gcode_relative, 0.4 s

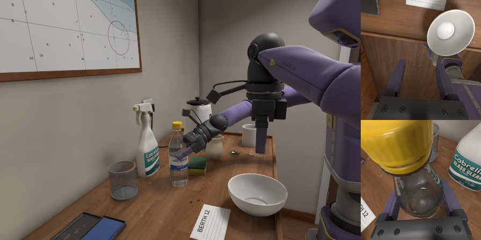R 535 117 985, 63 64 -43, 71 -70 0, 59. L 277 264 1102, 0 0 -100, 3 -100 0, 48. Camera 273 696 1259, 38 -89 -25, -92 -38 -4

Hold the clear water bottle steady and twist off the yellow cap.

T1 G91 G1 X-9.3 Y-9.0 Z50.5 A-0.2 B0.2 C0.9 S55.9
T2 G91 G1 X33.4 Y-24.9 Z26.6
